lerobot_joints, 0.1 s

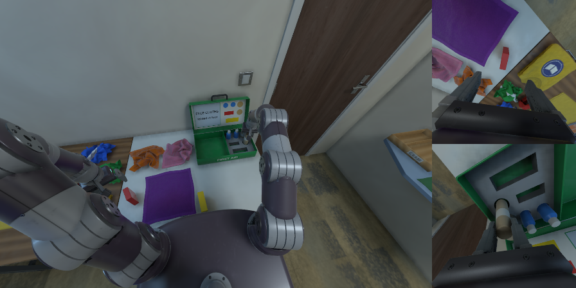R joints 13 56 15 63 0 28 0, 626 -317 123, 29 -6 -95, 22 98 0, 32. L joints 39 16 4 131 5 19 -14, 325 393 244, 16 9 -98, -48 87 0, 94. Torso joints 728. Base. Head -9 52. Camera 18 -11 837, 61 -9 -78, -15 -99 0
{"right_j1.pos": 12.9, "right_j2.pos": 55.6, "right_j3.pos": 15.4, "right_j4.pos": 62.8, "right_j5.pos": 0.3, "right_j6.pos": 28.5, "right_j7.pos": -0.3, "right_grip.pos": 35, "left_j1.pos": 38.8, "left_j2.pos": 15.8, "left_j3.pos": 3.5, "left_j4.pos": 130.9, "left_j5.pos": 4.9, "left_j6.pos": 19.4, "left_j7.pos": -14.4, "left_grip.pos": 100, "t1.pos": 727.8, "forward.pos": 0.0, "left.pos": 0.0, "turn_left.pos": 0.0, "pan.pos": -8.7, "tilt.pos": 51.5}

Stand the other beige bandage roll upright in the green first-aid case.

{"right_j1.pos": 12.8, "right_j2.pos": 56.4, "right_j3.pos": 15.6, "right_j4.pos": 62.5, "right_j5.pos": 0.3, "right_j6.pos": 27.8, "right_j7.pos": -0.3, "right_grip.pos": 33, "left_j1.pos": 38.8, "left_j2.pos": 15.8, "left_j3.pos": 3.5, "left_j4.pos": 130.9, "left_j5.pos": 4.9, "left_j6.pos": 19.4, "left_j7.pos": -14.3, "left_grip.pos": 100, "t1.pos": 727.8, "forward.pos": 0.1, "left.pos": -0.1, "turn_left.pos": 0.0, "pan.pos": -8.7, "tilt.pos": 51.5}
